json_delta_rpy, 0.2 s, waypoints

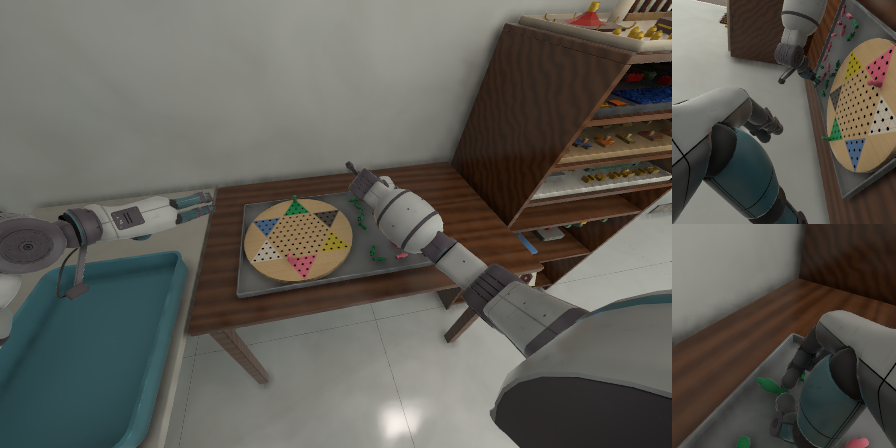R 817 -514 30, 45 -5 -89, 2 -100 6, 0, tips 24 42 133, 27 70 135, 9 54 86. L 731 112 266, 72 -24 -66, 12 97 -22, 119, tips 21 14 152, 30 -130 154, 6 -130 154. Base. Camera 188 -36 684, 62 -30 -72, -44 -90 0

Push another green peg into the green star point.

{"right": {"position": {"x": 3.8, "y": 11.2, "z": 51.7}, "rotation": {"roll": -2.6, "pitch": 2.6, "yaw": 5.4}, "thumb": {"thumb_x": 0.0, "thumb_y": 5.0, "thumb_z": -2.0}, "index": {"index_x": 1.0, "index_y": -5.0, "index_z": -2.0}, "middle": {"middle_x": 0.0, "middle_y": 0.0, "middle_z": -3.0}}, "left": {"position": {"x": -0.3, "y": 0.4, "z": 0.0}, "thumb": {"thumb_x": 0.0, "thumb_y": -0.1, "thumb_z": 0.0}, "index": {"index_x": 0.0, "index_y": 0.1, "index_z": 0.0}, "middle": {"middle_x": 0.0, "middle_y": 0.1, "middle_z": 0.0}}}
